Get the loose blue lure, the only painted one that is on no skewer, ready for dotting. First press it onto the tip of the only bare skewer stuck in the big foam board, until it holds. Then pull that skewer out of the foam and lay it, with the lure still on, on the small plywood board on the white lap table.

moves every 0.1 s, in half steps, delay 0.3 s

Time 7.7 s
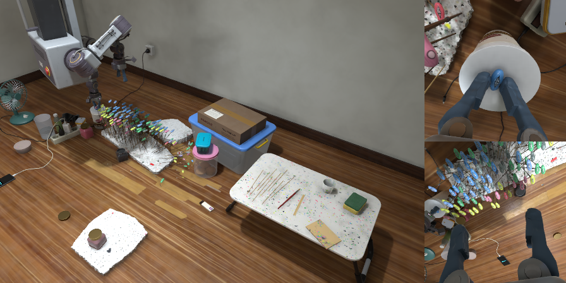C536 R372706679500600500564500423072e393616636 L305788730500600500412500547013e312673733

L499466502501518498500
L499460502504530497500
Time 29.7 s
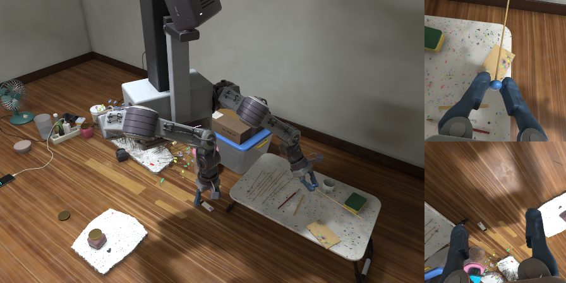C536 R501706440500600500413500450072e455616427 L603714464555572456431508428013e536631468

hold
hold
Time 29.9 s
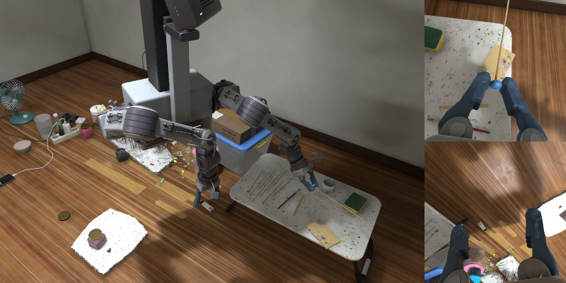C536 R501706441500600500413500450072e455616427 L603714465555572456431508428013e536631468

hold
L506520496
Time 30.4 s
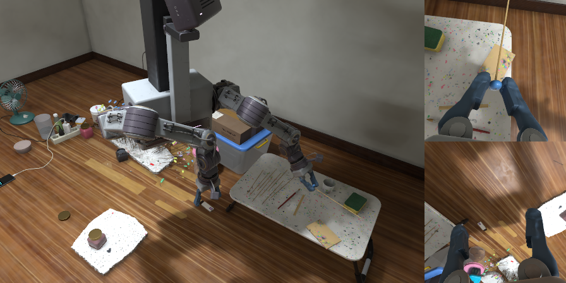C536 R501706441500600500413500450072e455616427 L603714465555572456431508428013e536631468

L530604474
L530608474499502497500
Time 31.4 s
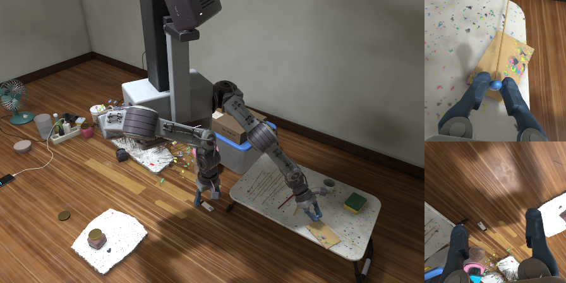C536 R501706441500600500413500450072e455616427 L613750457554571455430508429013e547659471

hold
hold
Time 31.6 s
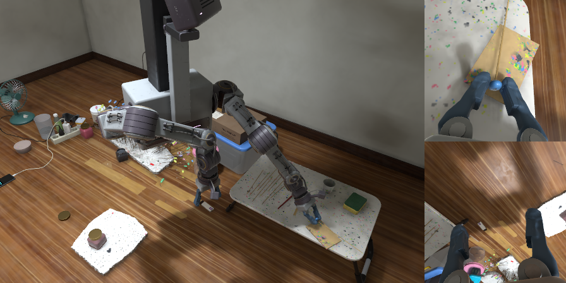C536 R501706441500600500413500450072e455616427 L612754457555571455430508429013e549663473

hold
L500502500
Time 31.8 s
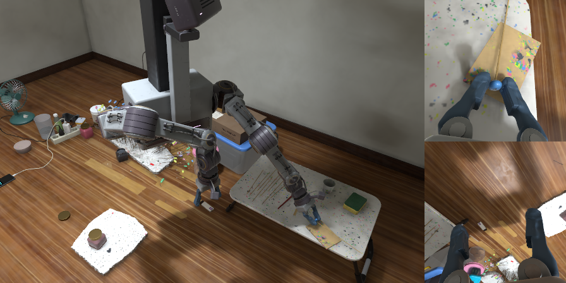C536 R501706441500600500413500450072e455616427 L612754457555571455430509429013e549663473

L500504500500502500500
L500506500
hold
L500504500
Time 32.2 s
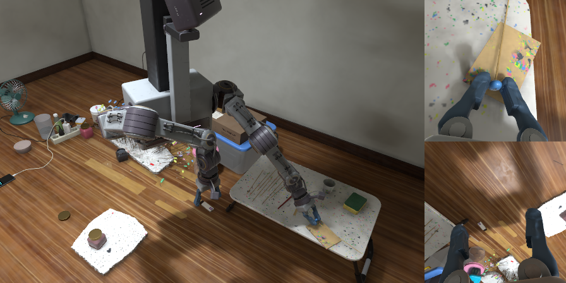C536 R501706441500600500413500450072e455616427 L612755457555571455430509429013e549664473

L500504500
L500506500
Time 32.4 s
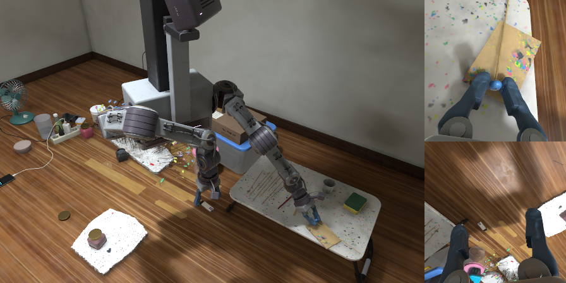C536 R501706441500600500413500450072e455616427 L612755457554571455430509429013e549664474

L500506500
L500506500
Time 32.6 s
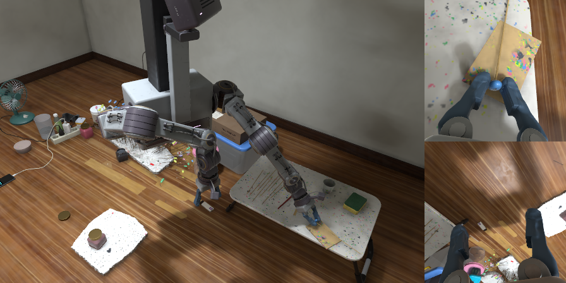C536 R501706441500600500413500450072e455616427 L612755457554571455430509429013e549664474

L500506500
L500506500
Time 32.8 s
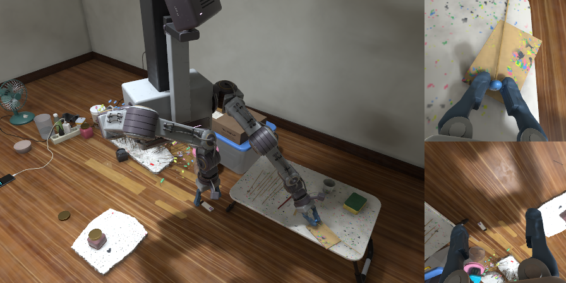C536 R501706441500600500413500450072e455616427 L613756457554571455430509429013e549665474

L500500500
hold
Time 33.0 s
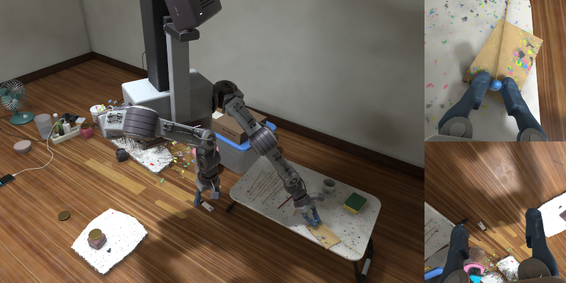C536 R501706441500600500413500450072e455616427 L613756457554571455430509429013e549665474

hold
hold
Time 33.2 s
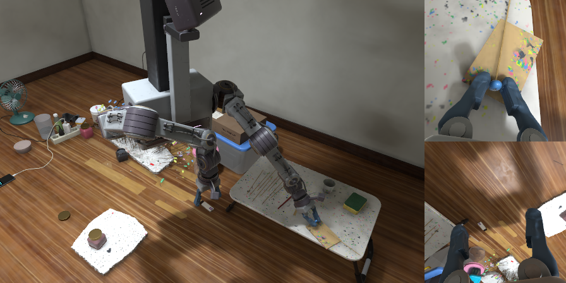C536 R501706441500600500413500450072e455616427 L613757457554571455430509429013e549665474

hold
hold
L498500499500500500540
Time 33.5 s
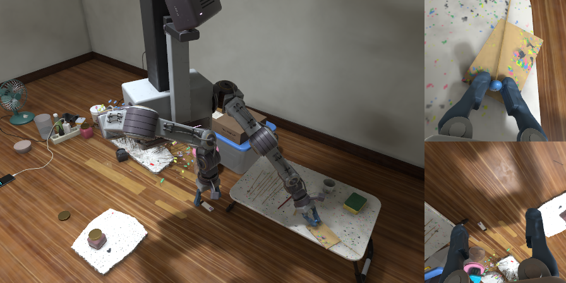C536 R501706441500600500413500450072e455616427 L613756457554571455430509429013e549665474

L498500499500500500540
L498500499500500500540
L500500500500500500539
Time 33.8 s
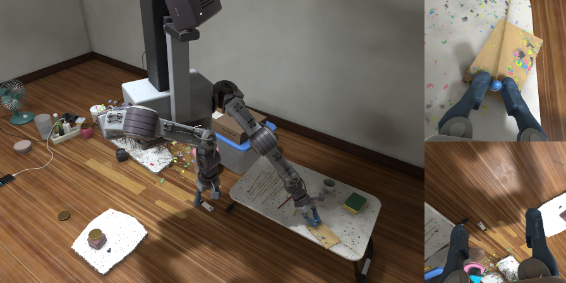C536 R501706441500600500413500450072e455616427 L613756457554571455430509429013e549665474

hold
hold
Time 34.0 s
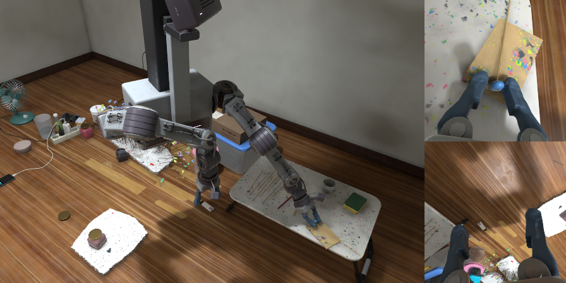C536 R501706441500600500413500450072e455616427 L612756457554571455430509429022e549665474

hold
hold
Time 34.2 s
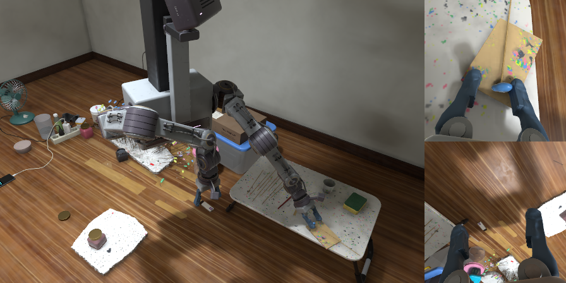C536 R501706441500600500413500450072e455616427 L612756457554571455430509429040e549665474

L500498500
L496486503
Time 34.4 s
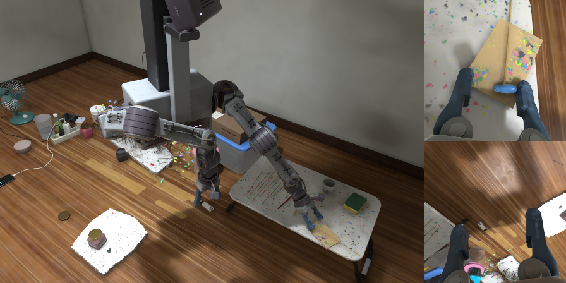C536 R501706441500600500413500450072e455616427 L612756457554571455430509429057e549665474

L493472506
L491458509
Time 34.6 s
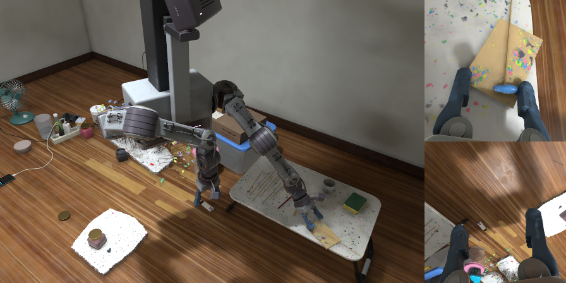C536 R501706441500600500413500450072e455616427 L612756457554571455430509429057e549665474

L490448511
L485430513
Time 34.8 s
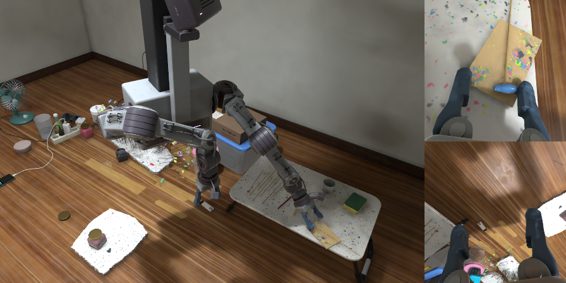C536 R501706441500600500413500450072e455616427 L612755457554571455430509429057e549665474

L481416517
L478412518
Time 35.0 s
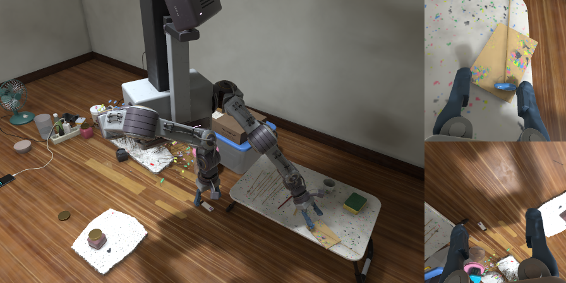C536 R501706441500600500413500450072e455616427 L611751458554571455430509429057e548662472

L478420518e476436484
L482440514
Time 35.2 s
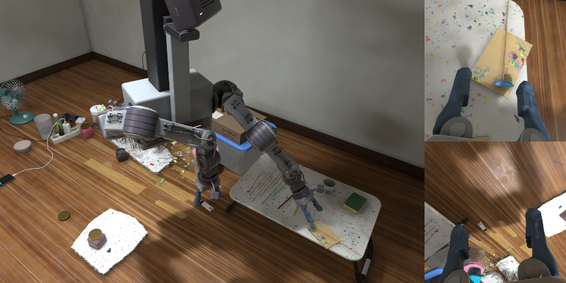C536 R501706441500600500413500450072e455616427 L610745459554571455430509429057e546657470

L489458508
L496478505
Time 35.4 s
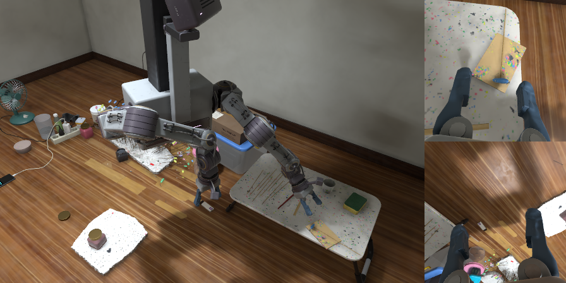C536 R501706441500600500413500450072e455616427 L608737461554571455430509429057e543651468

hold
hold
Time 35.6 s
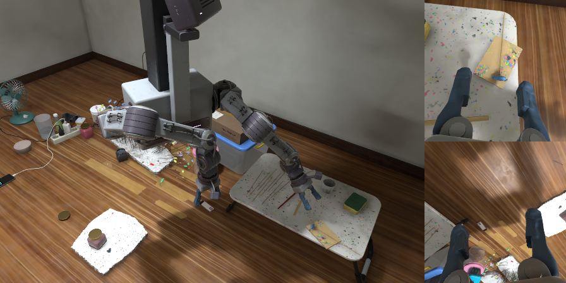C536 R501706441500600500413500450072e455616427 L606732462554571455430509429057e541646467

hold
hold
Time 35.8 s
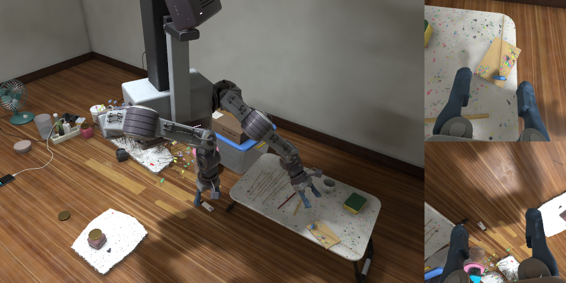C536 R501706441500600500413500450072e455616427 L606730462554571455430509429057e541644467

hold
hold
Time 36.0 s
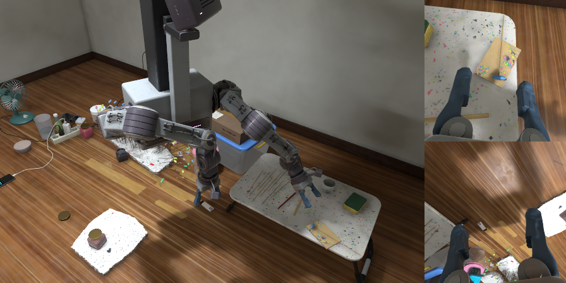C536 R501706441500600500413500450072e455616427 L606730462554571455430509429057e541644467

hold
hold
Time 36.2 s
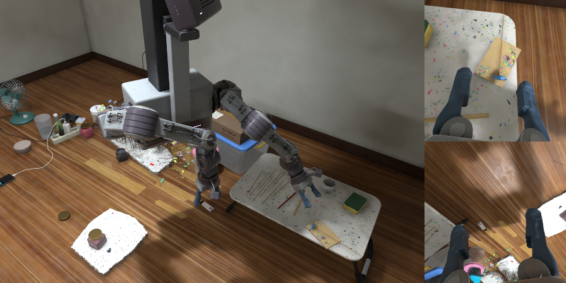C536 R501706441500600500413500450072e455616427 L606730462554571455430509429057e541644467

hold
hold
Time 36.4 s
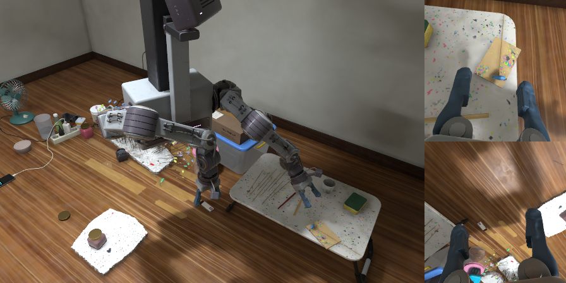C536 R501706441500600500413500450072e455616427 L606730462554571455430509429057e541644467

hold
hold
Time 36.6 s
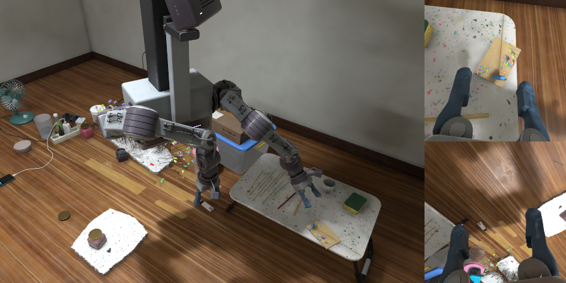C536 R501706441500600500413500450072e455616427 L606730462554571455430509429057e541644467

done
